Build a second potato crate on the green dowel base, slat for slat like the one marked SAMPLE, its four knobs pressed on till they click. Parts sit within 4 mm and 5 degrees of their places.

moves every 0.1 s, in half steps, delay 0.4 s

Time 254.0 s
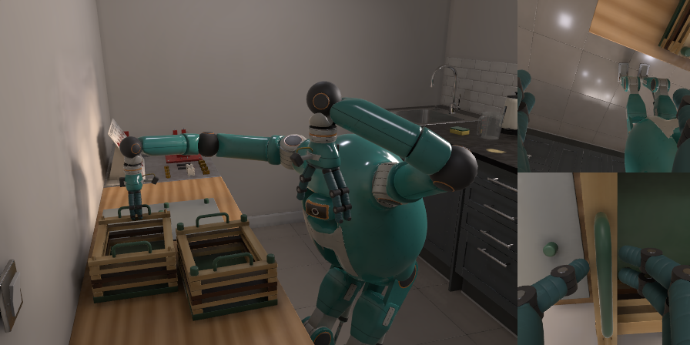C518 R394653614500600496524496403027t500478645i512522646m488522646e453605663 L535597487501600500448500585126t500575645i512426647m488426647e600572474

R500476572
R503512591502500500500
R505534593
R503546591
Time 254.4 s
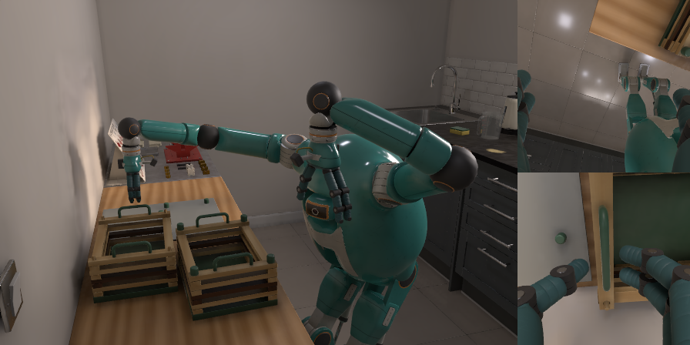C518 R394636616499600495524496403028t500477645i512523646m488522647e453598661 L535597487501600500448500585126t500575645i512426647m488426647e600572474

R503548589500500498500
R503546591
R503544591
R503546591502498500500e528498548
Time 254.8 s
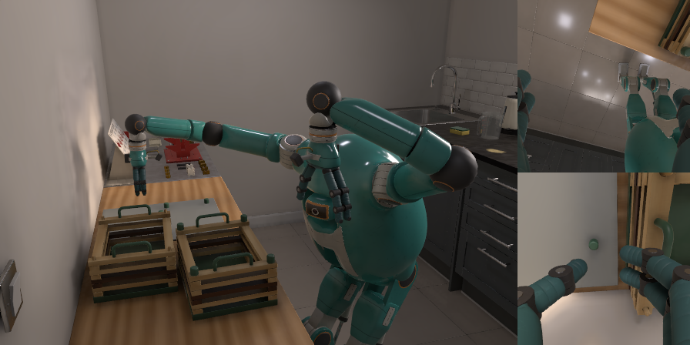C518 R394640635499600496524496403030t500476645i512523646m488523647e457598674 L535597487501600500448500585126t500575645i512426647m488426647e600573474

R503546591e525496540
R503546591e523498536
R503546589500500498500
R503544589
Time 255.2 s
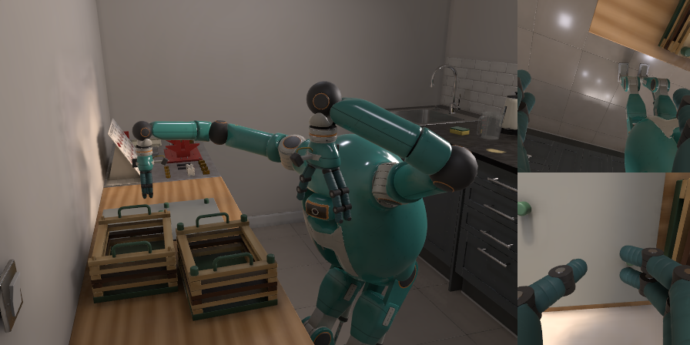C518 R395650655500600496524496403030t500476645i512523646m488523647e462600686 L535597487501600500448500585126t500575645i512426647m488426647e600573474

R503546585
R503546570
R502544552
R500528526
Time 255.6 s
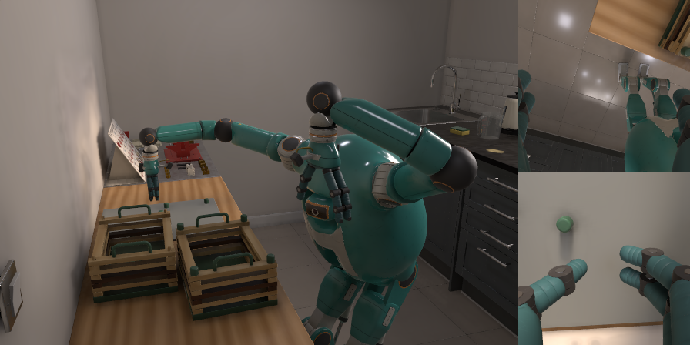C518 R395660674501600497524497403030t500476645i512523646m488523647e467600694 L535597487500600500448500585126t500575645i512426647m488426647e600573474

R499510508
hold
hold
R506528496
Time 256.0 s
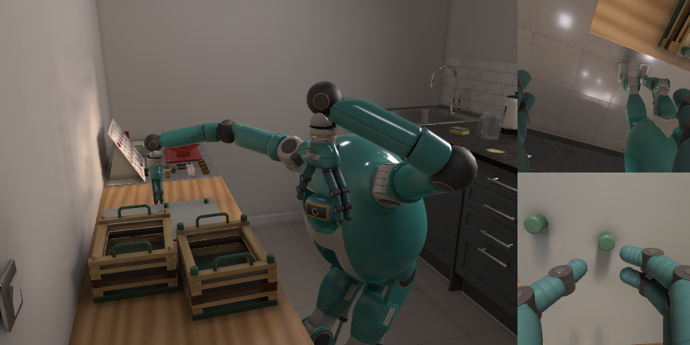C518 R396670688501600497524497403030t500476645i512523646m488523647e470602698 L535597487501600500448500585126t500575645i512426647m488426647e600573474

R511556493
R508558495
R502542498
R500522500
R500508500
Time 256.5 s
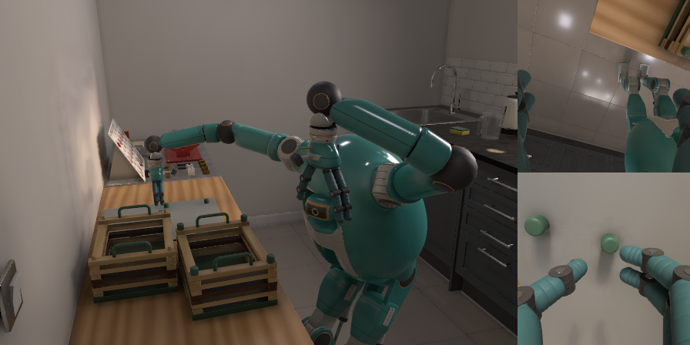C518 R396672688500600497524497403030t500476645i512523646m488523647e470603698 L535597487501600500448500585126t500575645i512426647m488426647e600573474

hold
hold
Rt500507500i500496500m500495500
Rt500509500
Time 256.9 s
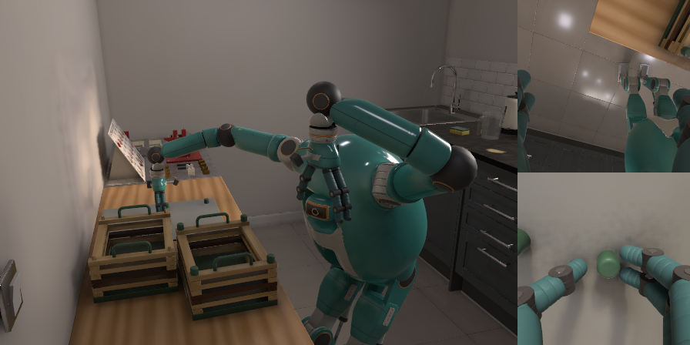C518 R397682688501600497524497403030t500476645i512523646m488523647e469606698 L535597487501600500448500585126t500575645i512426647m488426647e600573474

Rt500504500i500496500m500495500
Rt500504500i500496500m500495500
Ri500496500m500496500
Rt500500501i500499500m500499500
Rt500506498i500495499m500495498
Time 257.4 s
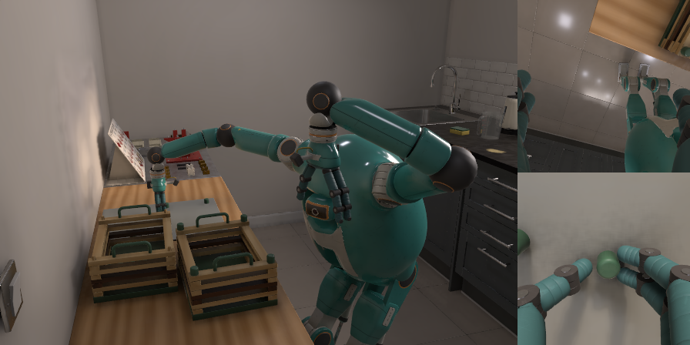C518 R397682688500600497524497403020t500482645i512520646m488519647e469606698 L535597487501600500448500585126t500575645i512426647m488426647e600573474

Rt500512495i500492497m500491496
R500490500
R500474500i500492497m500491497
R500454500t500509497m500492498
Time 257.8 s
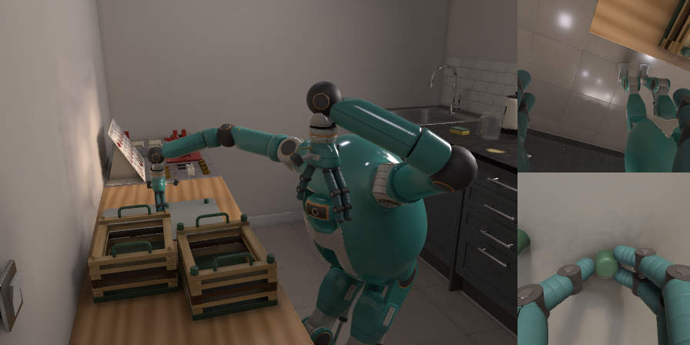C518 R397682688500600497524497403016t500483646i512517646m488516647e469606698 L535597487501600500448500585126t500575645i512426647m488426647e600573474

R500440500
R500446500
R500472498
Ri500493498
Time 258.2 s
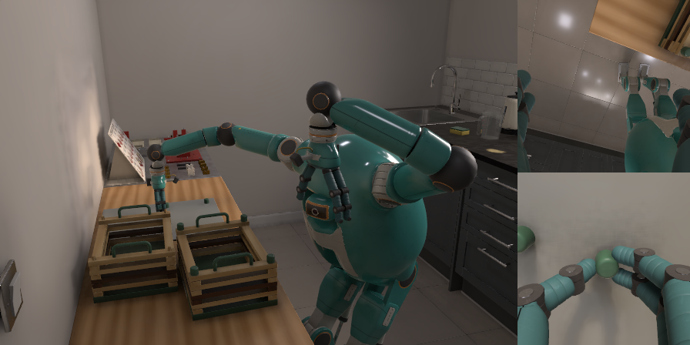C518 R397678688500600497524497403012t500485644i512515646m488515646e470605698 L535597487501600500448500585126t500575645i512426647m488426647e600573474

Rt500508497i500494498m500493498
hold
R500484500t500507497
R500454500
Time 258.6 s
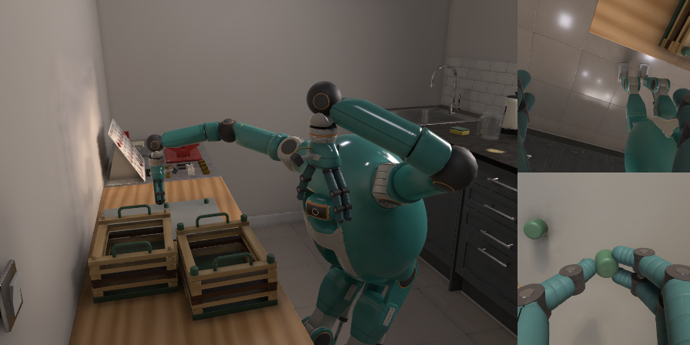C518 R397669688500600497524497403012t500485645i512515646m488515646e471601699 L535597487501600500448500585126t500575645i512426647m488426647e600573474

R502424494
R505408482
R511412463
R517424441
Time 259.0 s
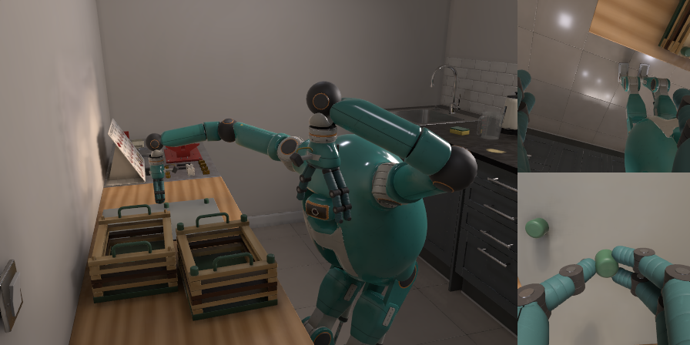C518 R397667687501600497524497403013t500485645i512515646m488515647e471601699 L535597487501600500448500585126t500575645i512426647m488426647e600573474

R522446421e500480494
R525470408
R526488400
R526498398
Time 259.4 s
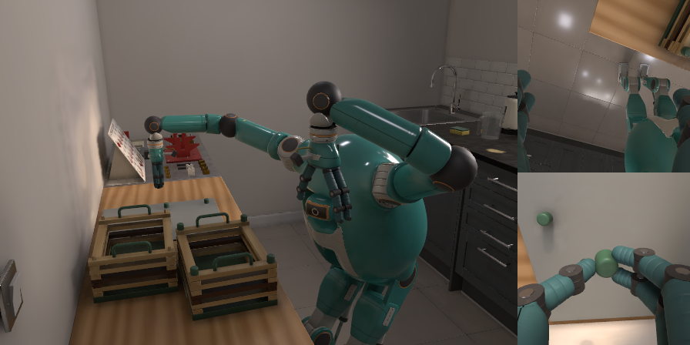C518 R399648682500600497524497403013t500485645i512515646m488515647e472596699 L535597487501600500448500585126t500575645i512426647m488426647e600573474

R528500400
R528502398
R528502398498500500500
R528502400
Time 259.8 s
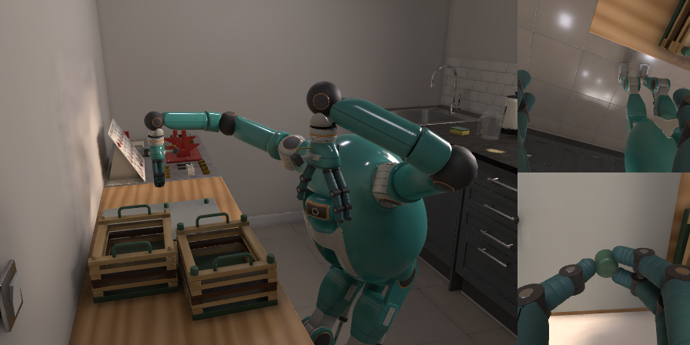C518 R404642661500600497524497403013t500485645i512515646m488515647e471594697 L535597487501600500448500585126t500575645i512426647m488426647e600573474

R526502400e469510459
R526502400498500498500e470508451
R528500400e472510450
R528500400498500500500e472512446
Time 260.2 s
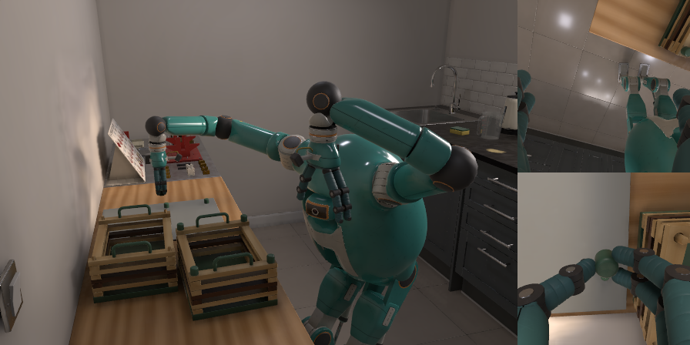C518 R410642639500600497524497403013t500485645i512515646m488515647e466596692 L535597487501600500448500585126t500575645i512426647m488426647e600573474

R526502398e471512436
R526504398498500500500e473512432
R526502400e476506426
R526502400
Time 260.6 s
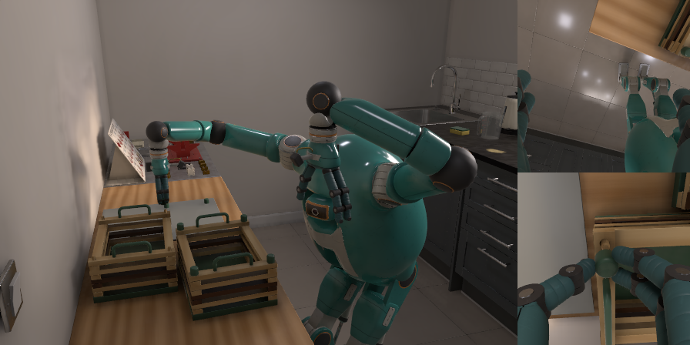C518 R416642617501600496524496403013t500485645i512515646m488515647e460598681 L535597487501600500448500585126t500575645i512426647m488426647e600573474

R526500400498500500500
R526500400
R526502400498500500500
R526502400
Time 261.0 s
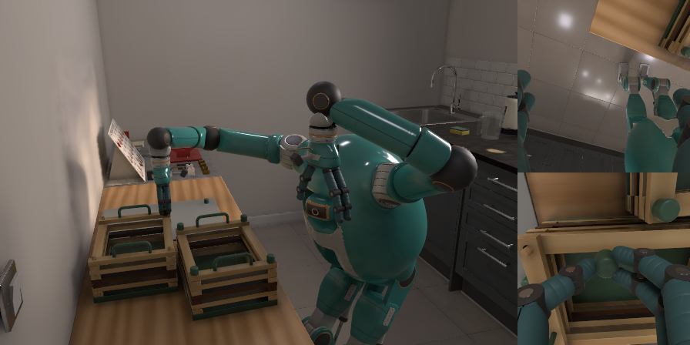C518 R422643595501600496524496403013t500485645i512515646m488515647e454601666 L535597487501600500448500585126t500575645i512426647m488426647e600573474

R524502404
R523502410
R520506421498500500500
R517512433e513498441
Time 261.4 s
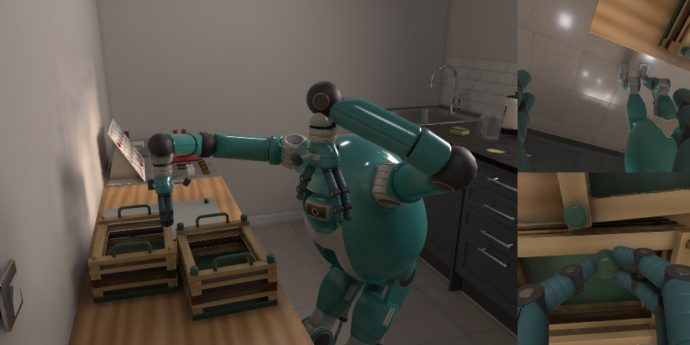C518 R428643573501600495524495403013t500485645i512515646m488515647e451602648 L535597487501600500448500585126t500575645i512426647m488426647e600573474

R512510453
R506504478
hold
R500500500
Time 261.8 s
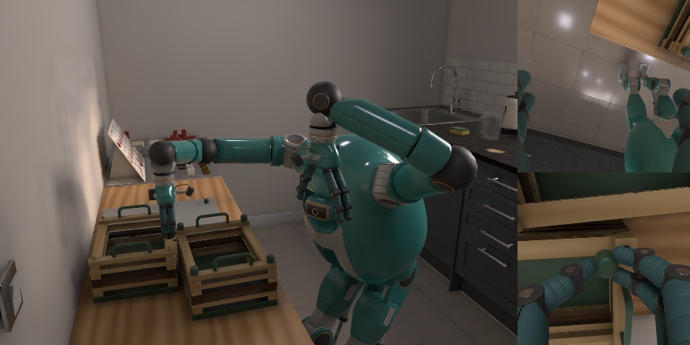C518 R433644554501600495524495403013t500485645i512515646m488515647e453603629 L535597487501600500448500585126t500575645i512426647m488426647e600573474

hold
R500504498498500502500
R496510498498498504500
R496514500498498504500
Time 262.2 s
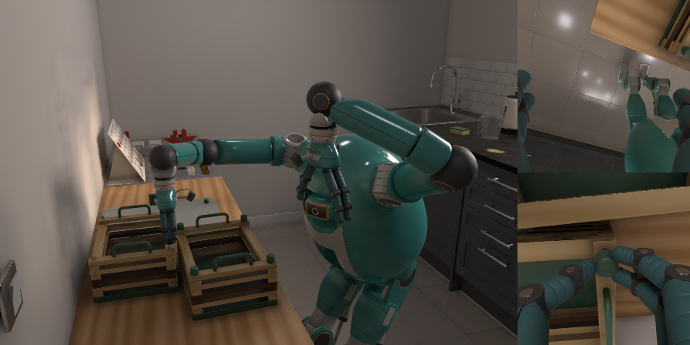C518 R435645550501600495524494403013t500485645i512515646m488515647e454603624 L535597487501600500448500585126t500575645i512426647m488426647e600572474

R498516500
R498518500
R500518500
R500512500
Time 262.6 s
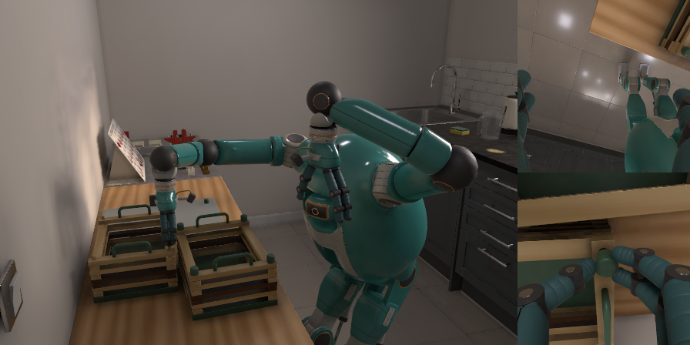C518 R434646549499600493525494403013t500485645i512515646m488515647e454603624 L535597487501600500448500585126t500575645i512426647m488426647e600572474

hold
R500502500
hold
hold
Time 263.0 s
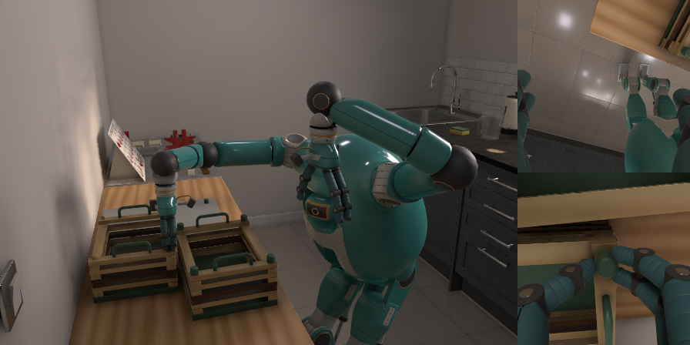C518 R434650549499600493525493403013t500485645i512515646m488515647e454605625 L535597487501600500448500585126t500575645i512426647m488426647e600572474

Rt500504499i500497500m500496499
Rt500500501i500499500m500499500
Rt500498500i500501500m500502500
Rt500497500i500503500m500503500
Rt500496500i500504500m500504500
Rt500494500i500507500m500507500
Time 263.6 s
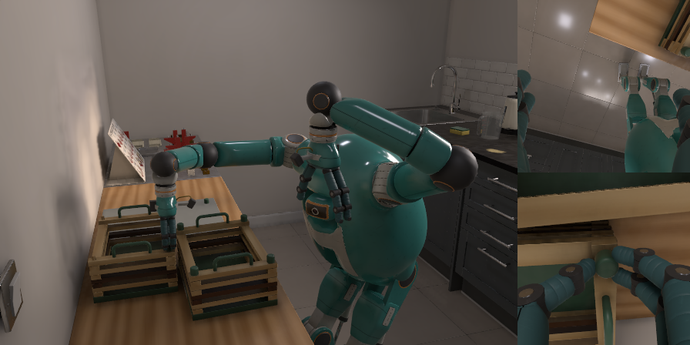C518 R434650549499600493525493403013t500485645i512516646m488515647e454605625 L535597487501600500448500585126t500575645i512426647m488426647e600572474

Ri500504500
Rt500496500i500503500
hold
hold
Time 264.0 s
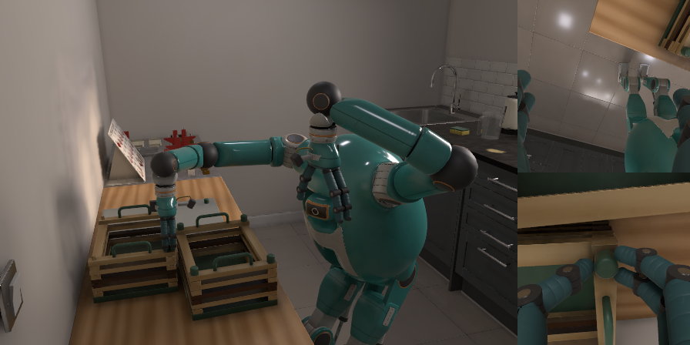C518 R434650549499600493525493403019t500482645i512518646m488517647e454606625 L535597487501600500448500585126t500575645i512426647m488426647e600572474

R500492500502500500500
R500476500506500498500
R502468494506500498500
R505474482506500498500
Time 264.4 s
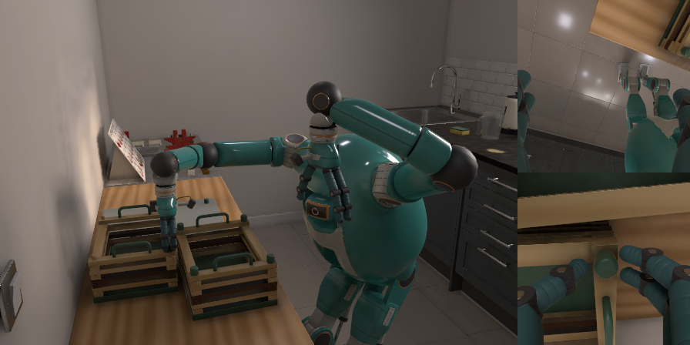C518 R434650549499600493525493403029t500476645i512523646m488523647e454606625 L535597487501600500448500585126t500575645i512426647m488426647e600572474

R506486472506500500500
R507496464
R506504470502500500500
R505512486502500500500
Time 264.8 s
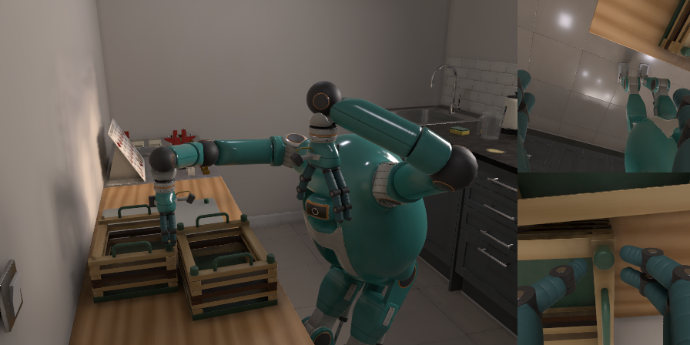C518 R434645549500600496525497403029t500476645i512523646m488523647e455603622 L535597487501600500448500585126t500575645i512426647m488426647e600572474

R500518498
R498520500
R498520500
hold
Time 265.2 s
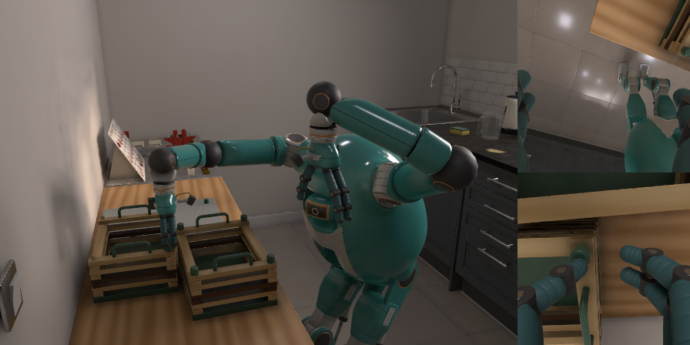C518 R436645542500600499525499403029t500476645i512523646m488523647e458601614 L535597487501600500448500585126t500575645i512426647m488426647e600572474

R498506502t500498501
R498488502t500497502
R495480514
R492484531496500500500
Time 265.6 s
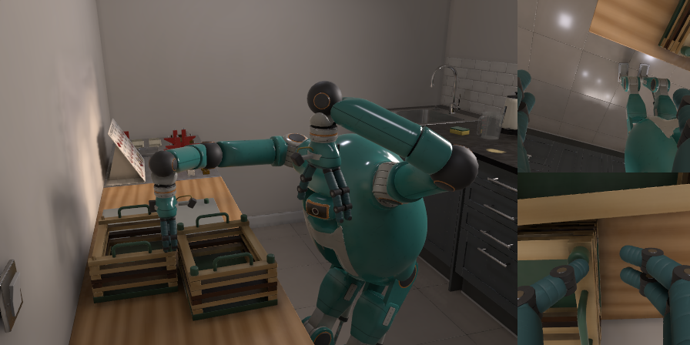C518 R436647542499600500525500403028t500478644i512523646m488523647e458602613 L536597487501600500448500585126t500575645i512426647m488426647e600572474

R493502538494500500500t500501500e480500549
R494516530
R495524516
R498528506
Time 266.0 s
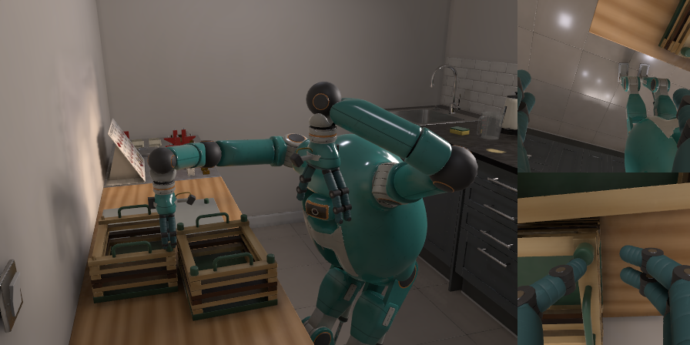C518 R435644544500600500525500403031t500475646i512523646m488523647e458601614 L535597487501600500448500585126t500575645i512426647m488426647e600573474

R500522500
hold
hold
hold
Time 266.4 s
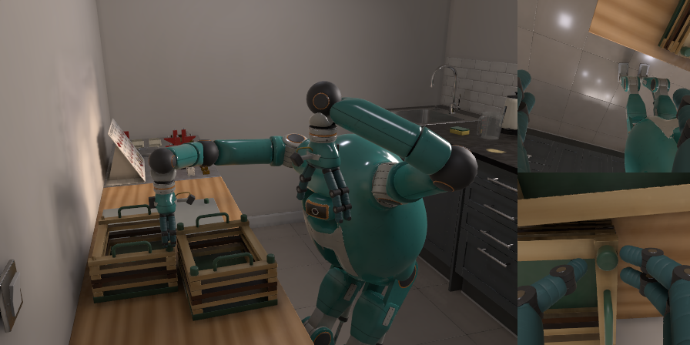C518 R434648550500600497525497403030t500476646i512523646m488523647e455603622 L535597487501600500448500585126t500575645i512426647m488426647e600572474

Rt500506500i500495500m500495500
hold
Rt500506500m500495500
Rt500505500i500495500m500495500
Rt500504499i500498500m500498500
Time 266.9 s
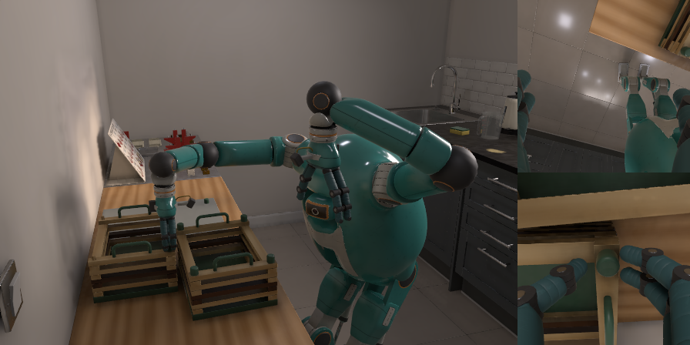C518 R434650550500600497525497403029t500476646i512523646m488523647e455604623 L535597487501600500448500585126t500575645i512426647m488426647e600572474

Rt500509497i500494498m500493498
Rt500508496i500494497
R500498500t500506497i500495498m500495498
R500494500t500507498i500494499m500494498
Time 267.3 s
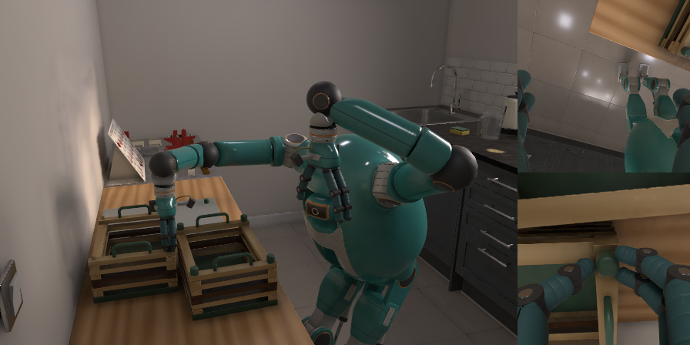C518 R434650549500600497525497403017t500484646i512518647m488518647e455604623 L535597487501600500448500585126t500575645i512426647m488426647e600572474

R500492500t500508497i500492498m500492497
R500492500t500510496i500491497m500491497
Rt500509496m500492497
Rt500508497i500493498m500493498
Rt500507497i500494498m500494498
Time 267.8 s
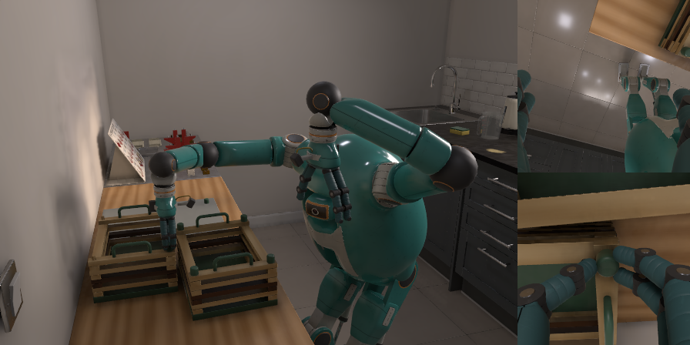C518 R434649549500600497525498403013t500486645i512516646m488516646e455604623 L535597487501600500448500585126t500575645i512426647m488426647e600572474

Rt500506498i500495498m500495498
Rt500503499i500497499m500497499
Rt500501500i500500499m500500499
Rt500499500i500501500m500502500
Rt500497500i500503500m500503500
Rt500496499i500504500m500504500
Rt500492500i500507500m500506500
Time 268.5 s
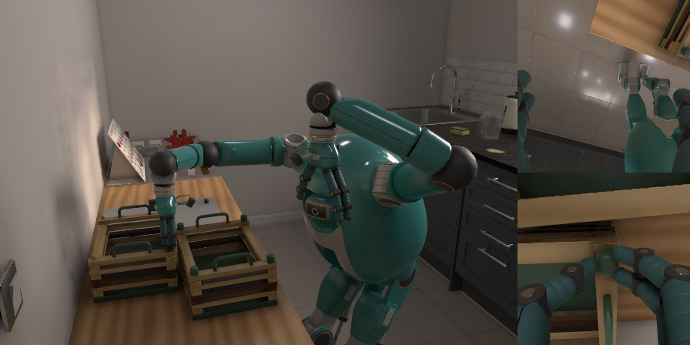C518 R434649549500600497525497403013t500486645i512516647m488516647e455604622 L535597487501600500448500585126t500575645i512426647m488426647e600572474

Ri500504500
Ri500503500
hold
Rt500499500
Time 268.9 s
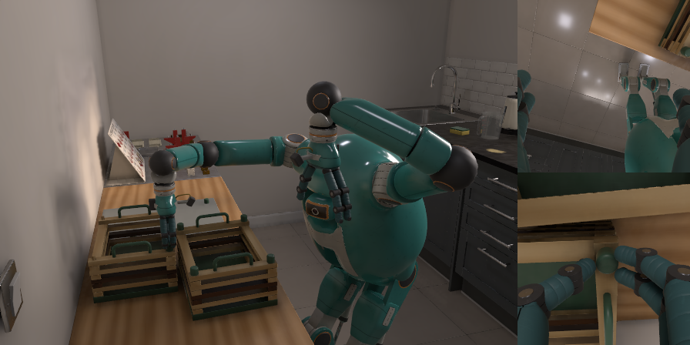C518 R434648549500600497525497403018t500483645i512518647m488518646e455604622 L535597487501600500448500585126t500575645i512426647m488426647e600572474

R500484506
R497456518
R491442539
R484450571
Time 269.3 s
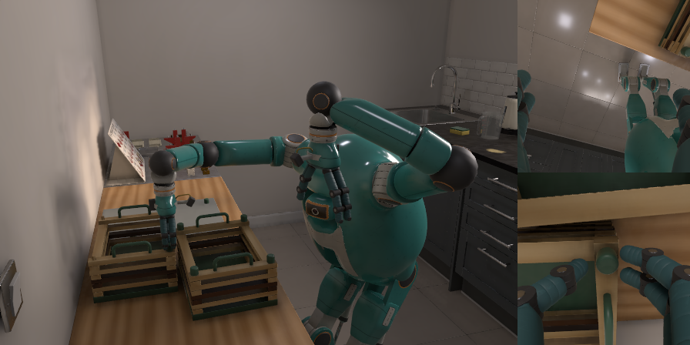C518 R434649550500600497525497403029t500477645i512523647m488523646e455604622 L535597487501600500448500585126t500575645i512426647m488426647e600572474

R481472593
R478492603
R478504605e494500598
R480510603e500498596
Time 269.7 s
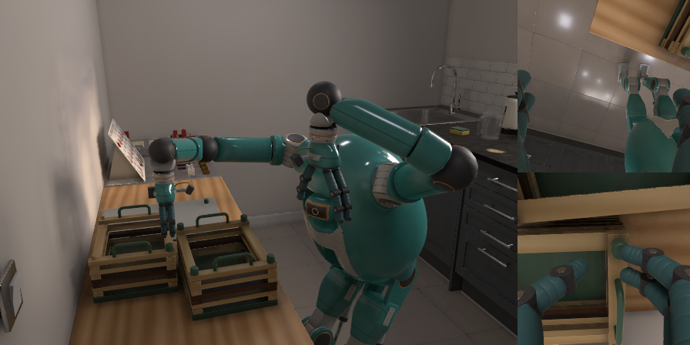C518 R433640556500600497525497403030t500476645i512523647m488523646e454600626 L535597487501600500448500585126t500575645i512426647m488426647e600572474

R480512603
R478512603
R478510603
R478512603502500498500
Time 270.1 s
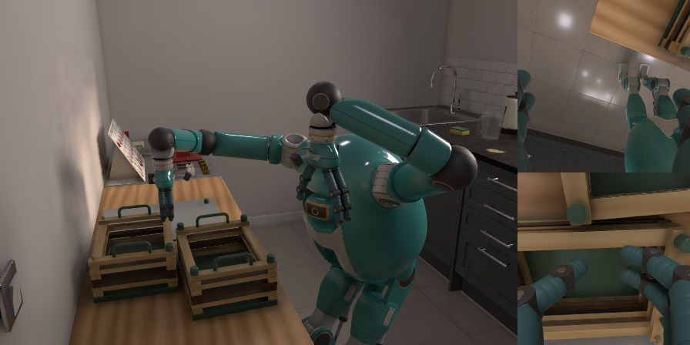C518 R428638578499600497525497403030t500476645i512523647m488523646e452600646 L535597487501600500448500585126t500575645i512426647m488426647e600573474

R478512603
R478512601
R478512601
R478512603e535484565
